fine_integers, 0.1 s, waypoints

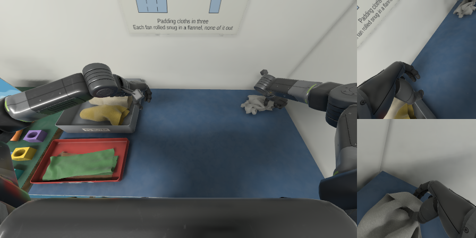R 548 -540 811, 11 -20 -97, -14 -97 18, 40, tips 15 19 125, 24 73 126, 7 74 126, -10 40 66, -22 39 59. L 440 151 952, 0 0 -100, -90 43 0, 31, tips 15 -24 124, 24 -70 125, 6 -70 125, -10 -40 66, -21 -39 59. Base. Head 0 55. Camera 81 -1 1378, 54 0 -84, 0 -100 0
54840,-54034,81104,29374,-1901,1786,3952,1534,1912,12481,2362,7348,12554,655,7380,12554,-980,3977,6621,-2161,3882,5925,44002,15128,95211,16718,-26531,0,3110,1527,-2378,12399,2362,-6989,12491,603,-6986,12486,-999,-3998,6632,-2107,-3922,5938,0,0,0,9,9599

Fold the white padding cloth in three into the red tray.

54860,-54001,81095,29282,-1901,1839,3102,1534,2412,12481,2362,6848,12554,655,6780,12554,-980,3979,6585,-2104,3878,5947,43987,15194,95235,16716,-26526,13,3119,1527,-2319,12414,2360,-7110,12474,634,-7050,12501,-1022,-4017,6560,-2077,-3923,5956,38,-3,0,6,9571
